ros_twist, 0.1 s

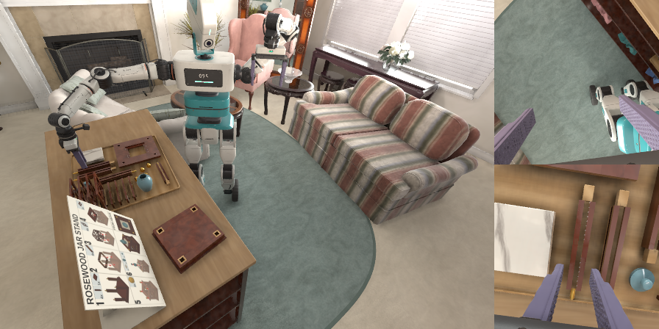R 475 -610 867, 0 0 -100, 88 48 0, 40. L 298 324 1267, 0 0 -100, 0 -100 0, 128. Base. Camera 1391 170 1716, -74 6 -67, 3 100 6

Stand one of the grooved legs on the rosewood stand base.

right_twist: {linear: {x: 0.002, y: 0.000, z: -0.110}, angular: {x: 0.00, y: 0.00, z: 0.00}}
right_gripper: {position: 0.040}
left_twist: {linear: {x: 0.000, y: 0.000, z: 0.000}, angular: {x: 0.00, y: 0.00, z: 0.00}}
left_gripper: {position: 0.128}
cmd_vel: {linear: {x: 0.000, y: 0.000}, angular: {z: 0.00}}
